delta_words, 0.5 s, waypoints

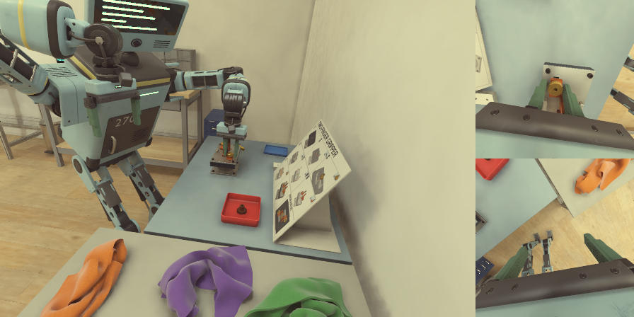R -306 238 632, 0 100 0, -50 0 -87, 110. L -1 428 902, 0 100 0, -97 0 24, 32. Base. Camera 531, 3 45 89, 100 -7 0

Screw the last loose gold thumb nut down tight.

R right 0 L up 1 ccw 63
